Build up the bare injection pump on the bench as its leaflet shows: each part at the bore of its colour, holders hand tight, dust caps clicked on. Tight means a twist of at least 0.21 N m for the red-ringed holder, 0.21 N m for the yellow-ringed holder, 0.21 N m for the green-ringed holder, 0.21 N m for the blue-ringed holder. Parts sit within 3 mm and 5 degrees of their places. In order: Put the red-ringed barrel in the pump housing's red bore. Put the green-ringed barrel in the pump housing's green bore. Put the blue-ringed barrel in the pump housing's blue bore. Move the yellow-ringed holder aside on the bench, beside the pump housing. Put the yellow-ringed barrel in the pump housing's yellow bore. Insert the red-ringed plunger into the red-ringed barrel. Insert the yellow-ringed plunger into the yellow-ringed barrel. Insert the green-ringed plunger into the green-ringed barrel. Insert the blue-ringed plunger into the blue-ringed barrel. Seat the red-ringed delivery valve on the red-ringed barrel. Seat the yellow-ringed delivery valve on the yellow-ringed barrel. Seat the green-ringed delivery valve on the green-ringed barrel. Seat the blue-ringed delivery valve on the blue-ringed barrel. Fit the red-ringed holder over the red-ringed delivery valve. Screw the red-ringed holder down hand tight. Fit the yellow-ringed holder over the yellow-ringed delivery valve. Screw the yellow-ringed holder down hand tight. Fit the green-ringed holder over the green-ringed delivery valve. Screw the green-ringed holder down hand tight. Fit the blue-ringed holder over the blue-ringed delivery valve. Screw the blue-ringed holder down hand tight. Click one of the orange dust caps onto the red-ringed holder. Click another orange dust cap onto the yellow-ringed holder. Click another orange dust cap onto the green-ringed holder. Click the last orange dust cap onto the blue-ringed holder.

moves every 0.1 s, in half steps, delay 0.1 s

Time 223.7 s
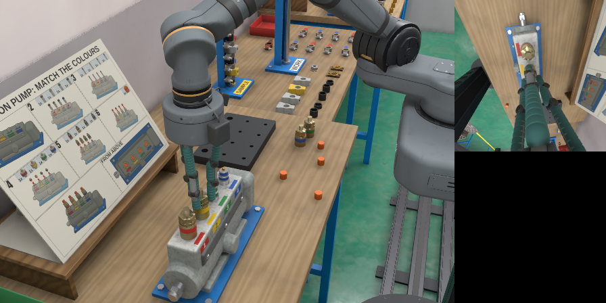C534 R482647429500600500401500486026e530552458

R500500500500608500500
R500500500500608500500
R500500500498608499500
R500500500498608499500
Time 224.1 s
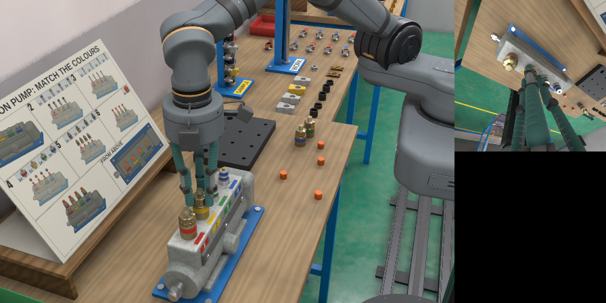C534 R482647429500600500429500570026e530554458

R500500500500608500500
R500500500500610500500
R500500500500608500500e504512506
R500500500500608500500
